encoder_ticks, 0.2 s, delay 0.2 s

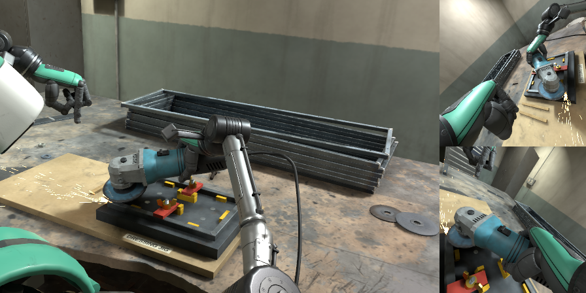R joints 92 25 -51 87 78 -64 -4, 654 34 116, 8 31 -95, 54 78 30, 21, tips 23 28 122, 20 71 124, 5 58 121, -12 64 120, -27 69 109. L joints 137 83 -88 111 107 -63 -4, 560 278 205, 19 -14 -97, -79 56 -24, 0, tips 21 -44 80, 18 -45 124, 6 -44 74, -10 -40 66, -23 -38 60. Torso joints 75. Base. Camera 6 -509 500, 77 53 -35, 59 -80 7
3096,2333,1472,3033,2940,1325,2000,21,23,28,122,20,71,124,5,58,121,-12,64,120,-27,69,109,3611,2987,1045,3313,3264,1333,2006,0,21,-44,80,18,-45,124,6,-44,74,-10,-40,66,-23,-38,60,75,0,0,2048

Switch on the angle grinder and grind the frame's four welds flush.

3095,2336,1475,3042,2943,1324,2005,6,22,63,107,20,50,118,4,57,121,-12,64,120,-26,67,109,3611,2989,1046,3315,3263,1333,2006,0,21,-44,80,17,-47,124,6,-44,74,-10,-40,67,-23,-38,60,75,0,0,2048
